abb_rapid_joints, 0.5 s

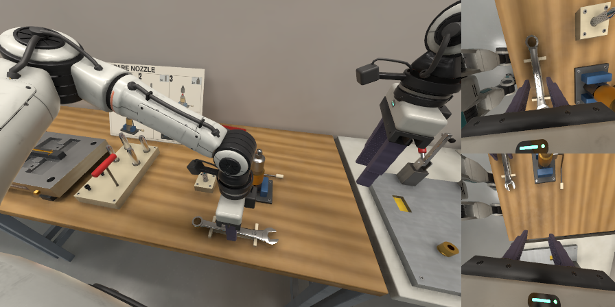R joints 128 24 -127 85 -53 77 141, 503 -153 202, 0 0 -100, 100 -10 0, 56. L joints 105 29 -116 119 93 -67 5, 360 98 36, 0 0 -100, 99 15 0, 45. Torso joints 373. Camera 148 29 498, 69 25 -68, 35 -94 0
T_ROB_R: MoveAbsJ [128.3,23.8,-127.3,85.5,-52.8,76.6,141.0], vmax, fine, tool0;
T_ROB_R: g_MoveTo 56.4;
T_ROB_L: MoveAbsJ [104.5,28.6,-116.2,118.6,92.7,-67.2,5.1], vmax, fine, tool0;
T_ROB_L: g_MoveTo 45.0;
Set_torso [372.9];

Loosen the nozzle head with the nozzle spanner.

T_ROB_R: MoveAbsJ [128.4,23.8,-127.3,85.6,-52.8,76.6,140.8], vmax, fine, tool0;
T_ROB_L: MoveAbsJ [103.0,28.2,-117.1,118.1,90.9,-66.3,5.6], vmax, fine, tool0;
